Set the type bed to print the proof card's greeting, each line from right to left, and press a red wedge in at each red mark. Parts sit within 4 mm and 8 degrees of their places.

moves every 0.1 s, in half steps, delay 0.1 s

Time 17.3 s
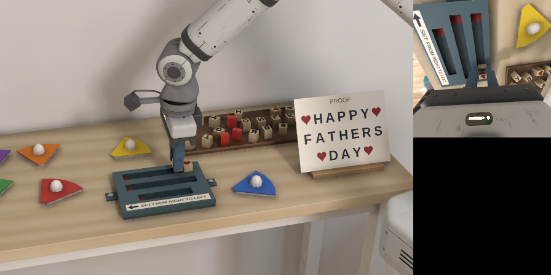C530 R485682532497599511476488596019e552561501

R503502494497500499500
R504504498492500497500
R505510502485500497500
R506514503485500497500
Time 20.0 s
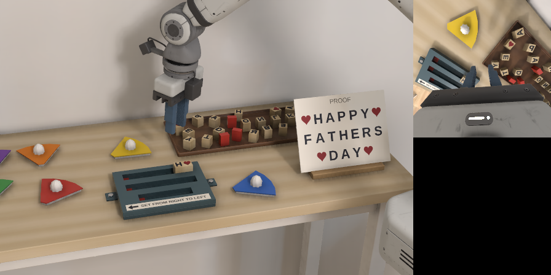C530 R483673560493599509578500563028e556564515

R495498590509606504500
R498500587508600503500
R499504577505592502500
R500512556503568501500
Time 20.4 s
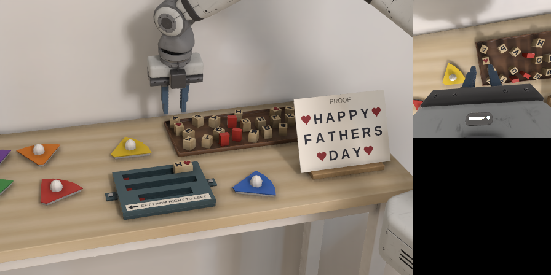C530 R483673577500599517600500502028e552575523

R500518534501542502500
R499512516501520502500
hold
hold
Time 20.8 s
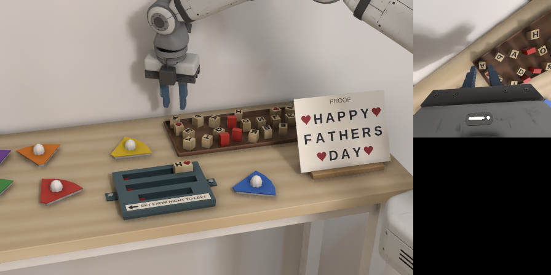C530 R483676583504599517597500474028e551581525

R499500498500500500500
hold
hold
R501506497
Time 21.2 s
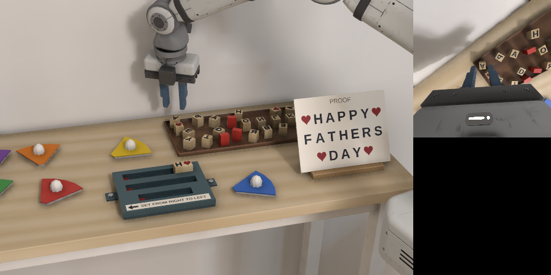C530 R482676583504599517596500474028e551581525

R501516497
R500528500
R500536500
R500534500
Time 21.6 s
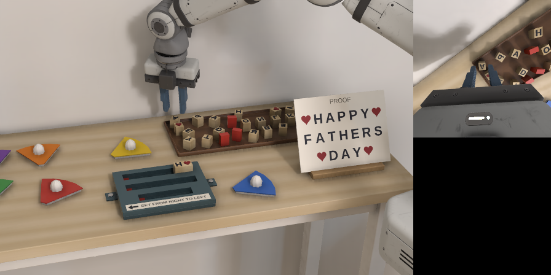C530 R483681583504599516597500474028e550583526

R500528500
R500516500
hold
hold
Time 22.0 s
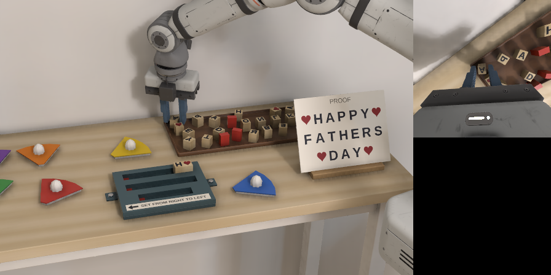C530 R483686583504599517597500474028e549586527

hold
hold
R500498500500500500472
hold
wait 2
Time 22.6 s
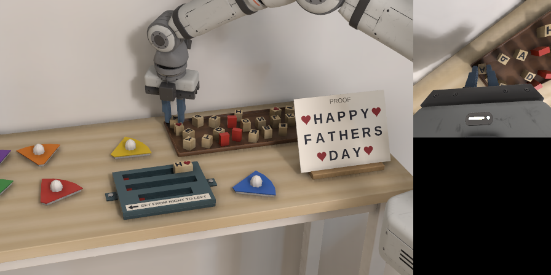C530 R482685583504599517597500474017e549585527

hold
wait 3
R502486499
R501470497
R501450497500498500500
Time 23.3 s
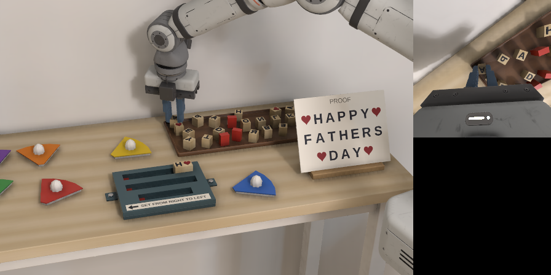C530 R483683583504599517597500474017e550583526

R500442496500492500500
R498456488500474500500
R497478477499454498500
R493492465501430497500
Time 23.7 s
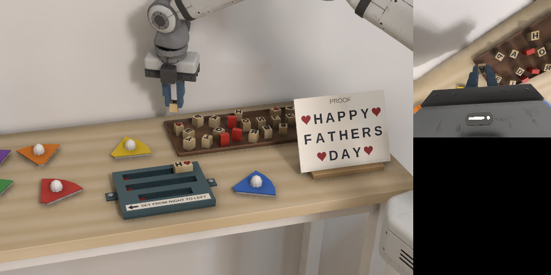C530 R482674581502599517599500488017e552576523

R493498456500412500500
R494500449500404500500
R494500449500402500500
R491500448500400500500
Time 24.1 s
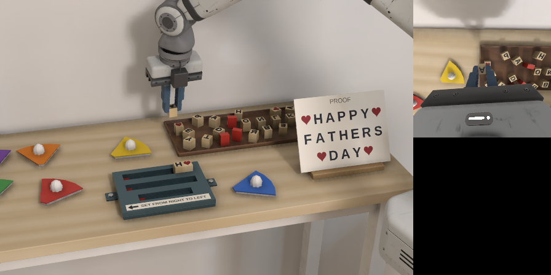C530 R481673571491598515586500551017e555568519

R493498447499400498500
R495500446499400498500
R496500448500400500500
R496500448500400500500
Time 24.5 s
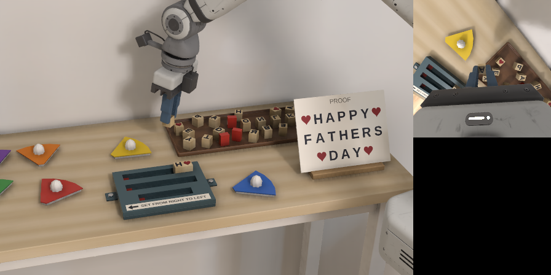C530 R479673558483598503519500598017e556564516

R497498447502400499500
R497500447504400498500
R497500447506400499500
R498500449508400498500
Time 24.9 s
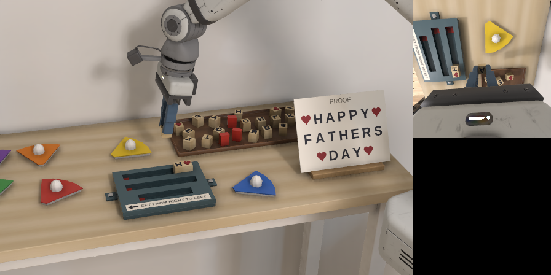C530 R478673548484599494455498590017e555563513

R499500451508400498500
R499498451509400495500
R500500453509402495500
R499502455511408494500
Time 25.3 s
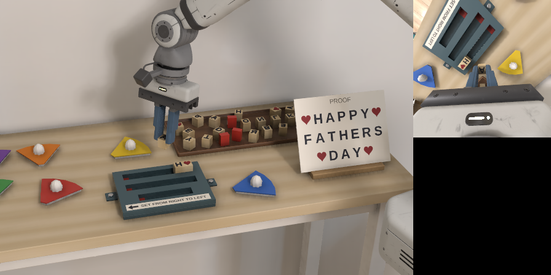C530 R478673536494599491404496526017e553563509

R500504462510416493500
R501508472506438495500
R502514481503462496500
R502510490501484497500
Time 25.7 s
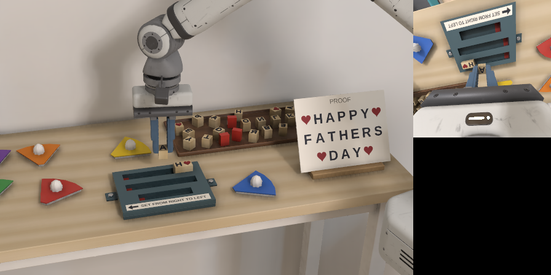C530 R478675530500600495402499481017e550564504

hold
R500500500500500500500
hold
R501502502
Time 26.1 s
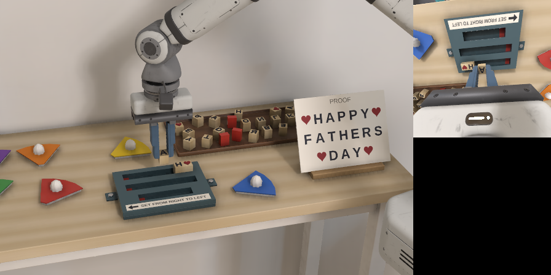C530 R478676529501600495403500477017e550565504

R498514501
R498526501
R498528501500498500500
R498522501
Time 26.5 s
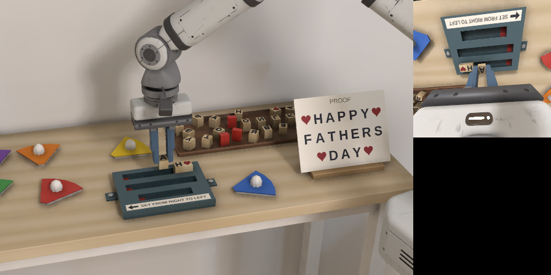C530 R478681530502600495403500476017e548567505

R500514500
R500506500
R501502497498500501500
R502502495497500499500
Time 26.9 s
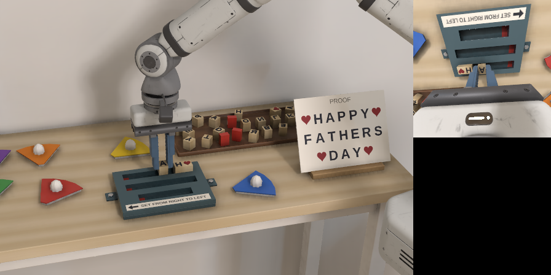C530 R478682530501600495403500476017e547569505

R503504496492500497500
R502508499485500497500
R501512502484500495500
R501512502487500497500
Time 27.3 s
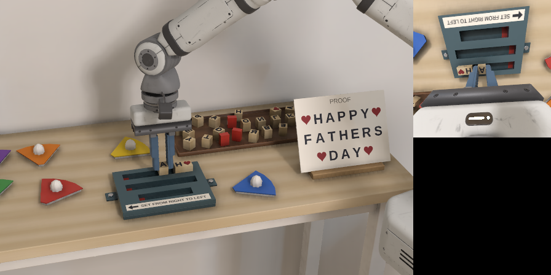C530 R478684530504599486403500476017e546572508

R500506500493500499500
hold
hold
R500502500500500500510
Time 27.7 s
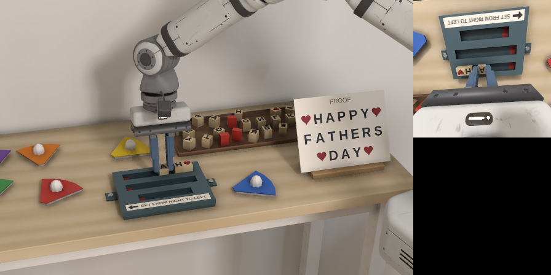C530 R478684530504598483403500476017e546573509

R500502500500500500505
hold
hold
hold
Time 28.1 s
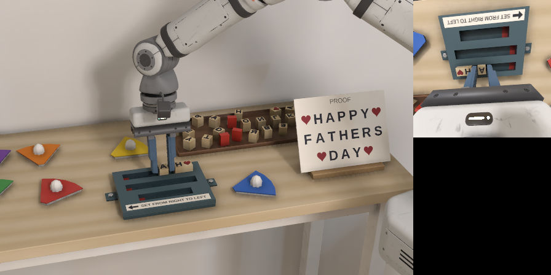C530 R478685530504598483403500476022e546574509

hold
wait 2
R500484500
R503466501
R510442506502502499500
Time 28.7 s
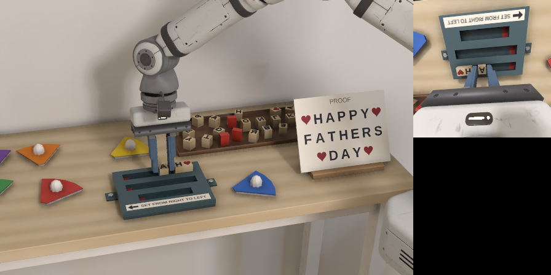C530 R478682530504598483403500476022e547571509

R523428513502504499500
R549434529503508501500
R577454544505512502500
R597476558508514503500
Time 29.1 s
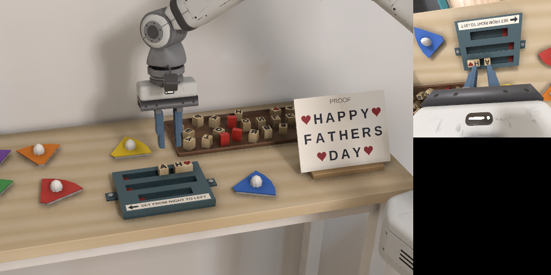C530 R486669534503599485402500480022e557559509

R608492566510516502500
R612500568509516500500
R615500569509516500500
R615500569511518499500
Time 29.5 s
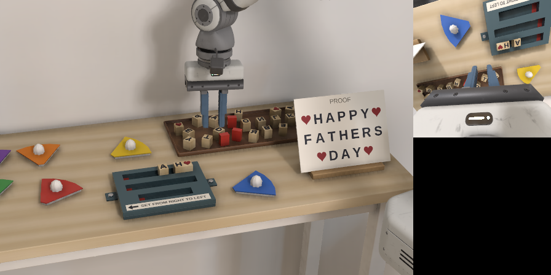C530 R512667550500600492400499494022e571548514

R614500567511518499500
R614504567509516500500
R614510567508516498500
R607526564505516497500
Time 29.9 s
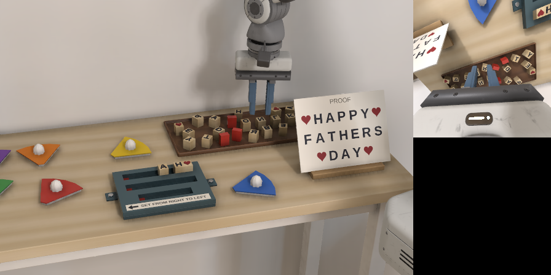C530 R537668565499600499400499507022e584543518

R595542557504514498500
R569540543502510499500
R544528524500506500500
R519514510
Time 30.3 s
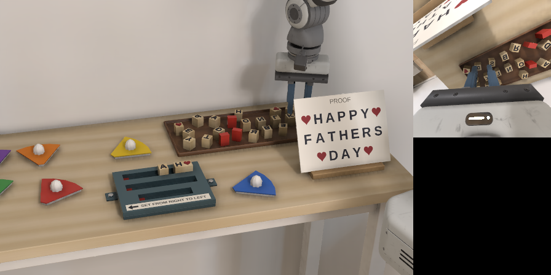C530 R553676574499600500401499515022e589545526

hold
R500500500
hold
R500500500499502498504
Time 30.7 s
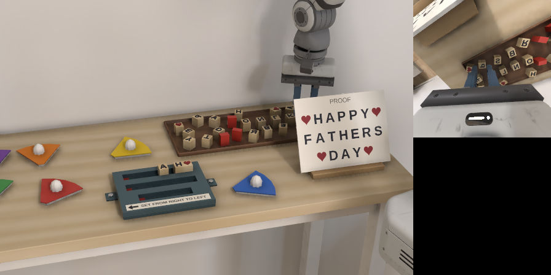C530 R554676574499600500401499515022e589545526

R498504501
R496508502
R498516501
R499522503
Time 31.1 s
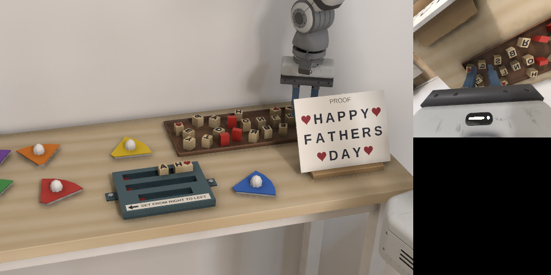C530 R554678575500600499401500516026e588547528

R499526503
R498528501
R499524498
R500518500
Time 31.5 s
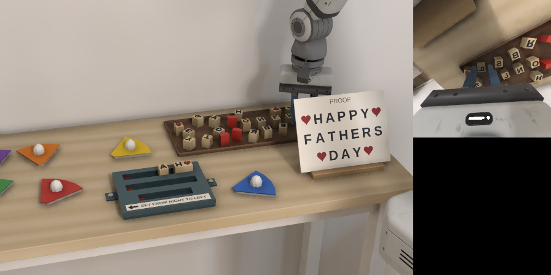C530 R553684575500600499401500516026e586550531

hold
hold
R500500500
hold
